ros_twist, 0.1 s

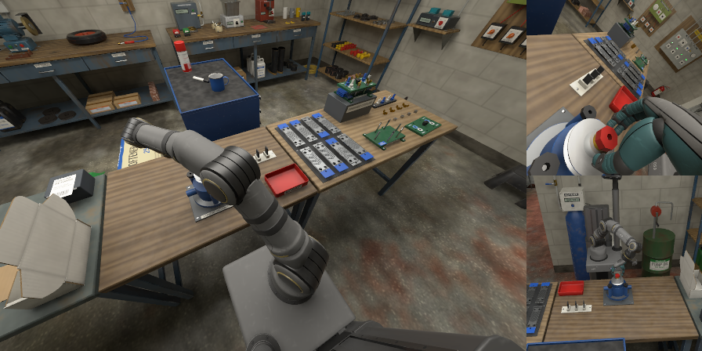R 493 141 186, 0 0 -100, -4 -100 0, 36, tips 13 15 105, 20 65 106, 5 64 105. Base. Camera 8 125 659, 56 -28 -78, -45 -89 0

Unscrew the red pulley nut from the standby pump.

twist: {linear: {x: 0.000, y: 0.000, z: 0.000}, angular: {x: 0.00, y: 0.00, z: 0.00}}
gripper: {position: 0.030}
thumb: {thumb_x: 0.001, thumb_y: 0.017, thumb_z: 0.000}
index: {index_x: 0.001, index_y: 0.048, index_z: -0.009}
middle: {middle_x: 0.000, middle_y: 0.030, middle_z: -0.009}
cmd_vel: {linear: {x: 0.000, y: 0.000}, angular: {z: 0.00}}
